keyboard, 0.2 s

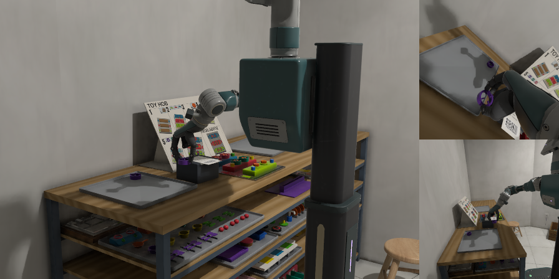R -86 371 1532, 1 100 0, -84 0 55, 34, tips 15 21 124, 24 70 126, 6 69 125, -10 41 57, -22 41 52. Base. Camera 484, 0 20 98, 100 0 0

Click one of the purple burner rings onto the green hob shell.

> d37 r6 w31 q1 x15
